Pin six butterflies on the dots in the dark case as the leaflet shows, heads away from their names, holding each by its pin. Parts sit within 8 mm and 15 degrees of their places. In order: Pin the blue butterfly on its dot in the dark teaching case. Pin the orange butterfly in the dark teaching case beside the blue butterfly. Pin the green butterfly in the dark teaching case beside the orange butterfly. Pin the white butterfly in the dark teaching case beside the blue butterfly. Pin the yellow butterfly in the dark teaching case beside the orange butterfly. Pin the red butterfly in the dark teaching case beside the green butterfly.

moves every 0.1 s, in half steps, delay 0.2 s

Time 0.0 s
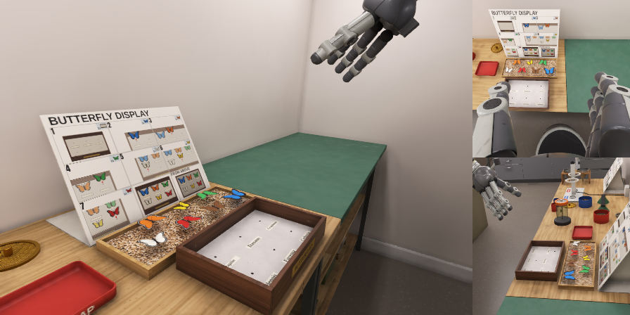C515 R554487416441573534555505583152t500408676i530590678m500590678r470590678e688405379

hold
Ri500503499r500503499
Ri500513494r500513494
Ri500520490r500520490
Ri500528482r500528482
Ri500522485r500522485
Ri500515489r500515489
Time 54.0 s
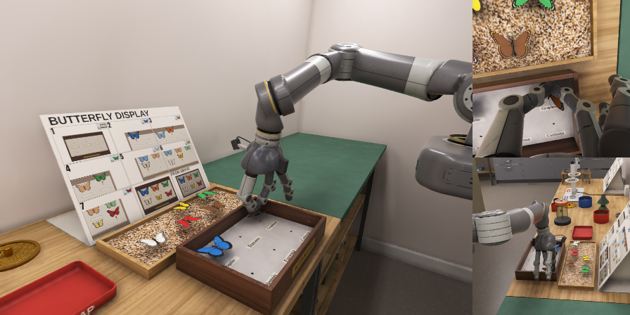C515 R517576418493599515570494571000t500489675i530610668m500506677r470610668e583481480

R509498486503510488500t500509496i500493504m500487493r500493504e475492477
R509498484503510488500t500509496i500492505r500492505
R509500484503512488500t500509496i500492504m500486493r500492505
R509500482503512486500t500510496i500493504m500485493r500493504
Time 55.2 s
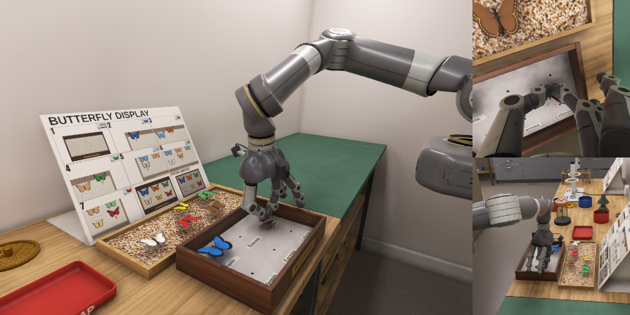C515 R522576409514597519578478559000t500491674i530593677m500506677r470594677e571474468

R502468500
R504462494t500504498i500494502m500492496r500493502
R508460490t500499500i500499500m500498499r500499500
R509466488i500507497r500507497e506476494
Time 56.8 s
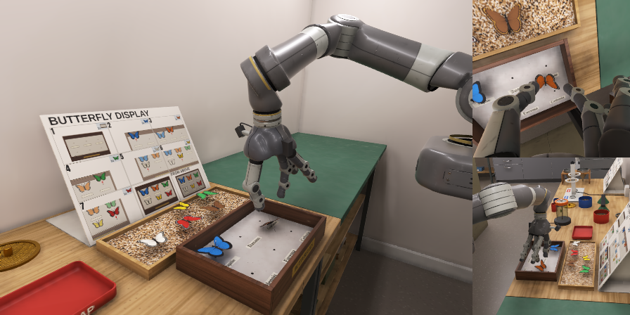C515 R524563407514597519578478559071t500452685i530618662m500547687r470618663e574466467

Rt500482493m500512495
hold
Rt500500498m500498499
Rt500510499m500488500
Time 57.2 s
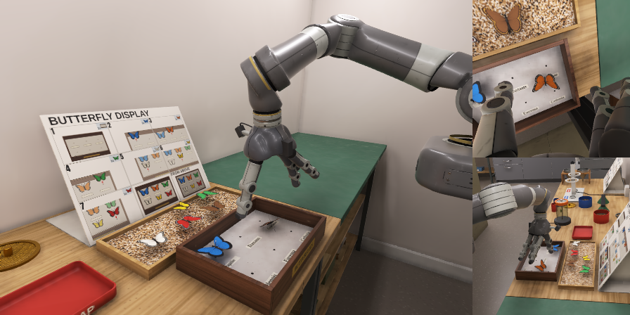C515 R524563407514597519578478559152t500410678i530624657m500590679r470625657e574466467

R500500500498500498500
R500500500494502498500t500509499m500490499
R500500502492502498500t500508499m500491499
R500498502488504495500t500507499m500490499
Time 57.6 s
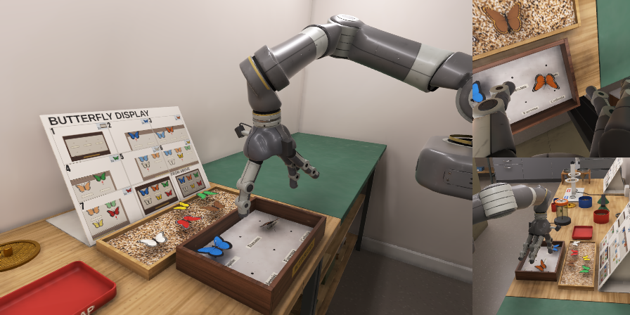C515 R524563407514597518578478559138t500418677i530624657m500579679r470625657e574466467

R498498500486504493500t500507500m500489500
R498500502486504493500t500507500m500488500
R500500502484504493500t500507500m500488500
R500500502484504493500t500508500m500488500
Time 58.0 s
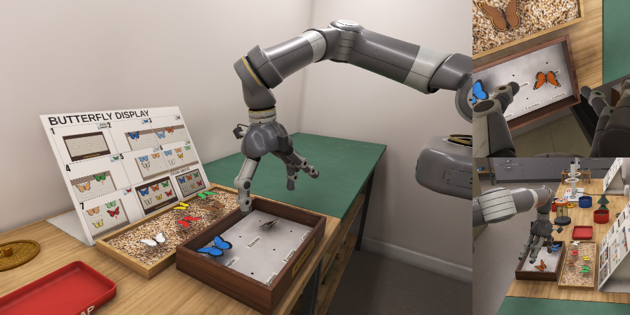C515 R524563407518598509579480559118t500426676i530624657m500567678r470625657e576469470

R500500502484504493500t500508500m500488500
R500500502486504493500t500508499m500488499e509528518
R500500502486504493500t500509499m500488494
R498500502484504493500t500509500m500488489
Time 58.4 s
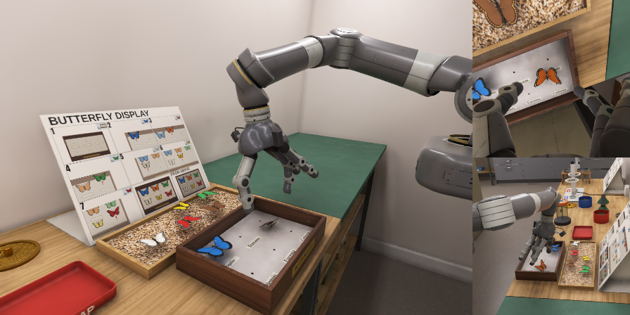C515 R524563407524597497579483558096t500434676i530624657m500553678r470625657e578473474

R498500502484504493500t500510500m500487484
R500500500486504491500t500510500m500489487
R500502500486504491500t500510499m500489492
R498502502486504493500t500512492m500490498
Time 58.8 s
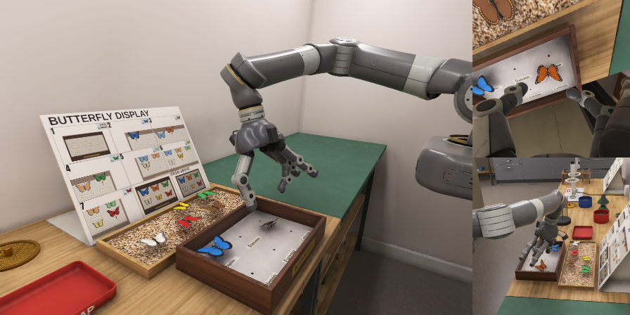C515 R524563407528595485580485558069t500444676i530624657m500536665r470625657e580478477

R500500502484504493500t500512488m500488500
R500500502484504491500t500513483m500488500
R500500502486504491500t500512488m500489500
R498504500486504493500t500509493m500494500
